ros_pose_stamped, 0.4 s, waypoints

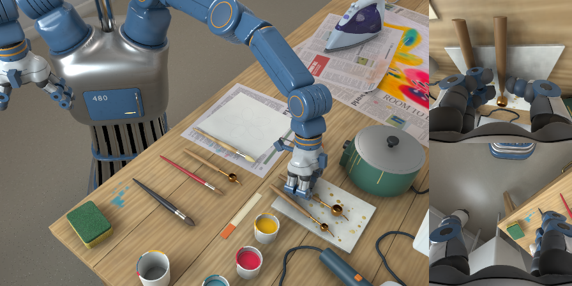R 495 -97 228, 0 0 -100, 0 100 0, 115, tips 0 -72 116, 15 70 117, -15 70 117. L 653 500 31, 32 5 -95, -66 73 -18, 15, tips 0 19 107, 15 -18 109, -15 -18 109. Camera 1169 216 747, -69 8 -72, 12 99 0
right_pose: {position: {x: 0.4954, y: -0.0969, z: 0.2282}, orientation: {x: 0.000, y: -1.000, z: 0.000, w: 0.000}}
right_gripper: {position: 0.1146}
right_thumb: {thumb_x: 0.0000, thumb_y: -0.0716, thumb_z: 0.1158}
right_index: {index_x: 0.0153, index_y: 0.0704, index_z: 0.1174}
right_middle: {middle_x: -0.0153, middle_y: 0.0704, middle_z: 0.1174}
left_pose: {position: {x: 0.6530, y: 0.5001, z: 0.0310}, orientation: {x: -0.368, y: 0.916, z: -0.038, w: 0.157}}
left_gripper: {position: 0.0146}
left_thumb: {thumb_x: 0.0000, thumb_y: 0.0189, thumb_z: 0.1068}
left_index: {index_x: 0.0155, index_y: -0.0185, index_z: 0.1092}
left_middle: {middle_x: -0.0148, middle_y: -0.0181, middle_z: 0.1093}

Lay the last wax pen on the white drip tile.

right_pose: {position: {x: 0.4953, y: -0.0970, z: 0.2283}, orientation: {x: 0.000, y: -1.000, z: 0.000, w: 0.000}}
left_pose: {position: {x: 0.6411, y: 0.4745, z: 0.0806}, orientation: {x: -0.369, y: 0.918, z: -0.039, w: 0.142}}
left_gripper: {position: 0.0122}
left_thumb: {thumb_x: 0.0000, thumb_y: 0.0181, thumb_z: 0.1062}
left_index: {index_x: 0.0151, index_y: -0.0163, index_z: 0.1081}
left_middle: {middle_x: -0.0148, middle_y: -0.0161, middle_z: 0.1082}
